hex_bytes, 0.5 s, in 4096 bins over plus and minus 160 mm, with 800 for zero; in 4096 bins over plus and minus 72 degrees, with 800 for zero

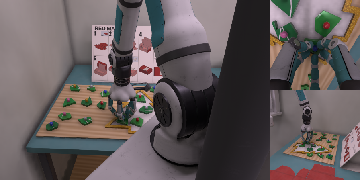R -47 588 724, 1 100 0, -74 0 -68, 24, tips 0 -20 147, 19 -6 147, 12 16 147, -12 16 147, -19 -6 147. Base. Camera 1412, 0 55 84, 100 0 0

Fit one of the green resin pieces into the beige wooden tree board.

808803868800800800F7080085680A7AB8238037CF7BB8038297C7803855823803800800800
